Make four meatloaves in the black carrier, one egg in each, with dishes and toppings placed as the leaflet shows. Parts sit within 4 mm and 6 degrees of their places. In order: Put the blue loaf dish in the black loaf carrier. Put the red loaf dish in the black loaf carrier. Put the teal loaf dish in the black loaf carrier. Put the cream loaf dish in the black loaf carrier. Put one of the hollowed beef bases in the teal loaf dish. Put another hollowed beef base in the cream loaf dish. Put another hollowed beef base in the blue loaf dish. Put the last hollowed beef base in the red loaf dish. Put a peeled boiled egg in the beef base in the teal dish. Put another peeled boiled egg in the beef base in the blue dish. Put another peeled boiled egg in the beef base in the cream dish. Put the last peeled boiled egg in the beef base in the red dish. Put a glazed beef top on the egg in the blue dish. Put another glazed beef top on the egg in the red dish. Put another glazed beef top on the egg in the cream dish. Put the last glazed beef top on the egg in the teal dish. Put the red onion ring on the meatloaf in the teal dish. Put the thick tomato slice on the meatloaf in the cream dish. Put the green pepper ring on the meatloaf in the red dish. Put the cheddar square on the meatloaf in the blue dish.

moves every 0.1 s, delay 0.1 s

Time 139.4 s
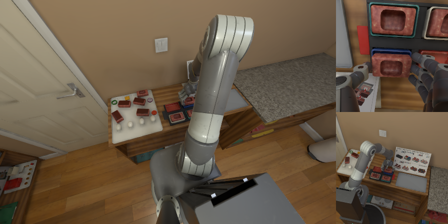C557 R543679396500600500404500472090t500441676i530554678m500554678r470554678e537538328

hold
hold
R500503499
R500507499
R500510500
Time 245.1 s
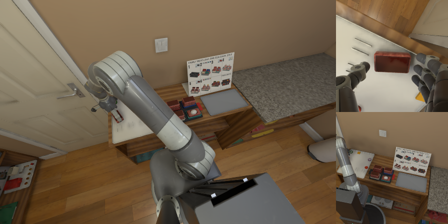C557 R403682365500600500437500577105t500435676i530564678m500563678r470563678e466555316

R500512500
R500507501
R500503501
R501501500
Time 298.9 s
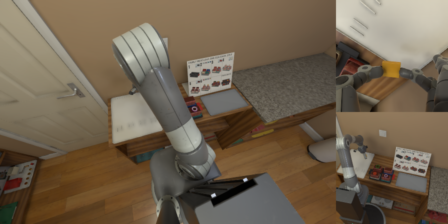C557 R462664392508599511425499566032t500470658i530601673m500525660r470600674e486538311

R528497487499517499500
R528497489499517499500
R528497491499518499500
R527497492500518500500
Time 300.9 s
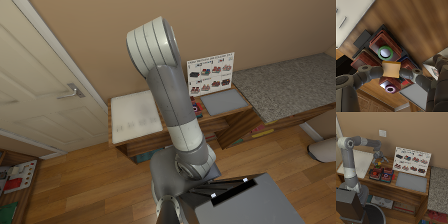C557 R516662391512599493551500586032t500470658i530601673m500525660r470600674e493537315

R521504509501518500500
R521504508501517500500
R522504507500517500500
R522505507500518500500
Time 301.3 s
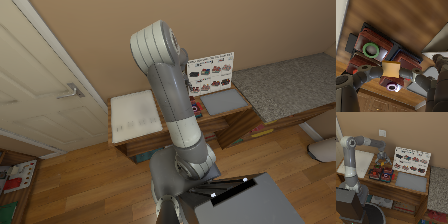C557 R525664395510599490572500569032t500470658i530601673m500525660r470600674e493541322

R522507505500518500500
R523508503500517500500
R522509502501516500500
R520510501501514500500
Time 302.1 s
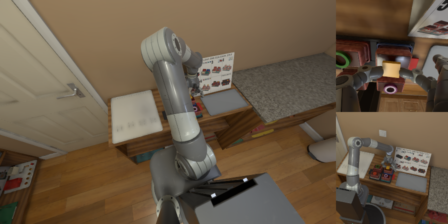C557 R542672396504599487595500530032t500470658i530601673m500525660r470600674e496549335

R502507500
hold
hold
hold
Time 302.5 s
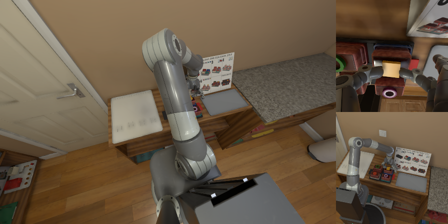C557 R543675396504599487596500529032t500470658i530601673m500525660r470600674e496550337

R500502499e496504502
R501505499e496506504
R500507500e499505504
R500506500e500503504
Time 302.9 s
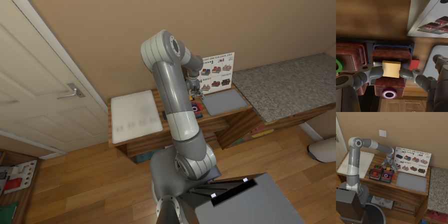C557 R543676396504599487596500529032t500470658i530601673m500525660r470600674e495551337

R500503500e500502502
Re500501501
R500501500
hold
R500501500499501500500i500499500m500497500
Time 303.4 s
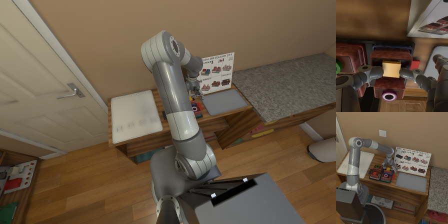C557 R543677396504599487596500529032t500470658i530601673m500526660r470600674e495552338

R500501500499500500500t500501500i500499500m500499500
R500500500t500499500i500501500m500501500
Rt500497500i500501500m500502499
Rt500496500m500503499
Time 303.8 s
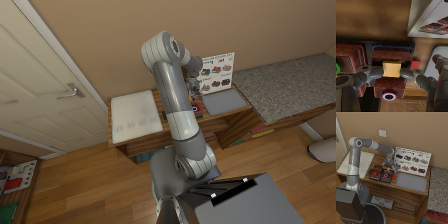C557 R543677396503599486596501529033t500470658i530600673m500527661r470600674e495553339

Rt500495500m500504499
Rt500494501i500511493m500507501r500512493
R500499500i500516490r500518489
Ri500518488r500519488
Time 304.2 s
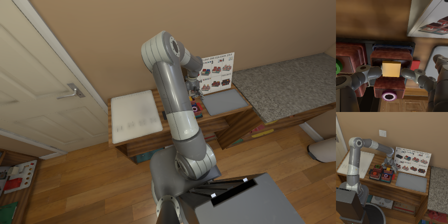C557 R543677396504599486596500529042t500466658i530602672m500531660r470602673e495553339

Ri500514490r500513490
Ri500509493r500508493
R500499500
R500494500i500503498r500503497
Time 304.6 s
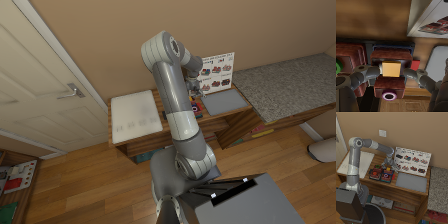C557 R543677396504599486596500529048t500463658i530622659m500535661r470619662e495553338

R500490499r500503497
R500492499r500503497
Ri500501499r500503497
Rr500503497
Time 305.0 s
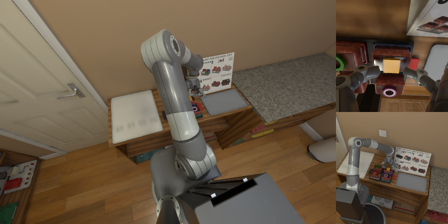C557 R543674396504599487596500529049t500463659i530623658m500535661r470617663e495551337

hold
R500499500t500499503m500505506r500505496
R500495500502500500500t500494512m500511517r500506495
R500489499504500501500t500485517m500511514
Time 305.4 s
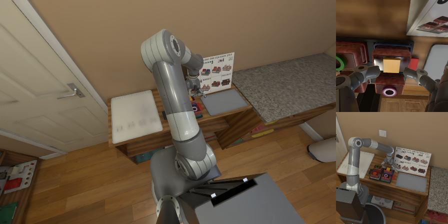C557 R543674396504599486596500529050t500462659i530623658m500536662r470616665e495551337

R500483495504500501500m500508509r500505496
R500478493505500501500m500505503r500505496
R498473488504500502500t500496502r500505496
R498468483504500502500r500503497
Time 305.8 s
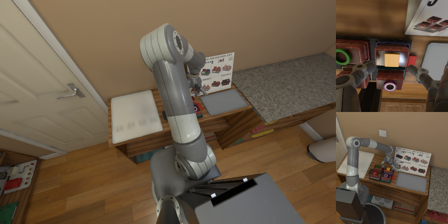C557 R543667395502600493596500529077t500448676i530623658m500548677r470621660e497544329

R498468481504500501500
R497471480503500501500t500501499r500502498
R497477482
R498482485500500500500
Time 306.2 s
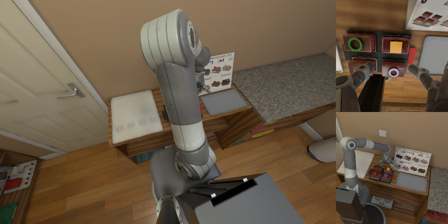C557 R542653387500600500596500529081t500446676i530623658m500550678r470624658e502532313

R499487489
R499491493
R499496497
hold
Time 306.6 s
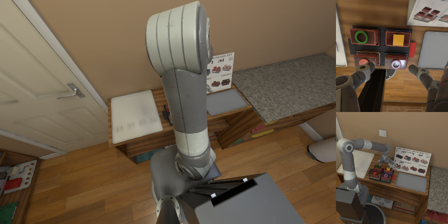C557 R541647382500600501596500529080t500447676i530623658m500550678r470625657e506528304

hold
hold
hold
hold
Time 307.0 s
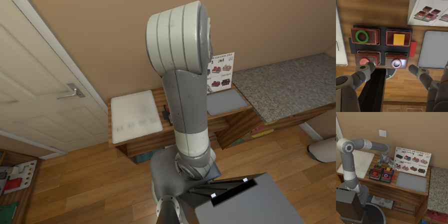C557 R541647381500600500596500529080t500447676i530623658m500550678r470625657e506528304

hold
hold
hold
hold
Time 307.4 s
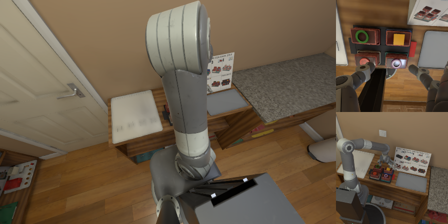C557 R541647381500600500596500529080t500447676i530623658m500550678r470625657e505528304

hold
hold
hold
hold
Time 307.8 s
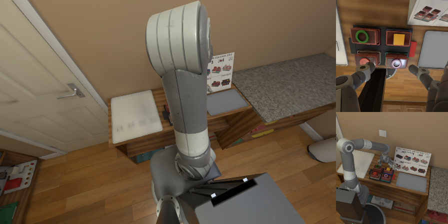C557 R541647381500600500596500529080t500447676i530623658m500550678r470625657e506528304

done
